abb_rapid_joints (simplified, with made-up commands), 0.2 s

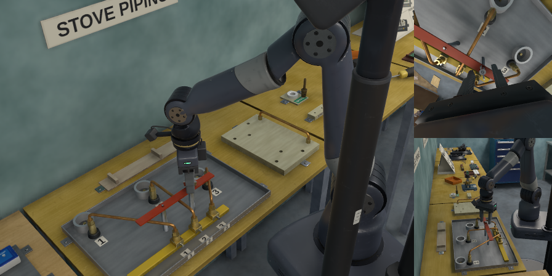R joints -48 23 96 0 61 161, 324 293 99, 0 0 -100, 92 -38 0, 40. Torso joints 463. Base. Camera -467 599 842, 74 -34 -59, -45 -89 -5
MoveAbsJ [-47.9,22.6,96.3,-0.1,60.8,160.6], v10, fine, tool0;
g_MoveTo 40.2;
Set_torso [463.2];
Set_base [0.0,0.0,0.0];

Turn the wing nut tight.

MoveAbsJ [-47.9,22.7,96.3,0.0,60.8,136.5], v10, fine, tool0;
Set_base [-0.1,-0.2,0.0];
